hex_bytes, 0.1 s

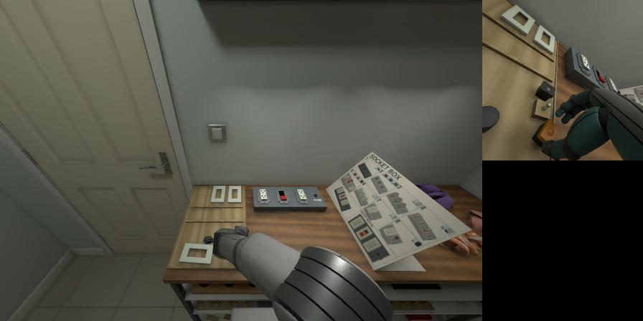R -3 621 333, 1 100 0, 47 0 88, 37, tips 13 15 105, 20 65 106, 5 64 106. Base. Camera 677, 0 57 82, 100 0 0

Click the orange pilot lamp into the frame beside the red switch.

80880D83D8008008008BE800800800800800800800800800800800800
